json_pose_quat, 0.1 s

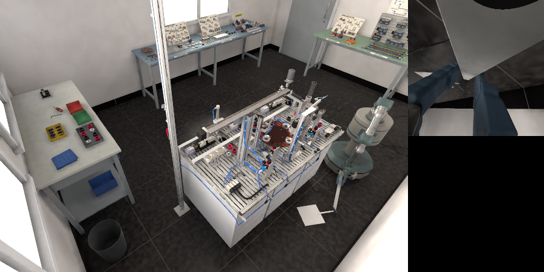R 499 -9 143, 55 8 -83, -13 99 1, 30. Base. Camera 2556 -487 2240, -62 -40 -68, -54 84 0
{"arm": {"position": [0.499, -0.009, 0.143], "rotation": [0.288, -0.063, 0.955, 0.022], "gripper": 0.030}, "base": [0.000, 0.000, 0.000]}

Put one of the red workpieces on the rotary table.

{"arm": {"position": [0.504, -0.031, 0.144], "rotation": [0.289, -0.058, 0.955, 0.017], "gripper": 0.012}}
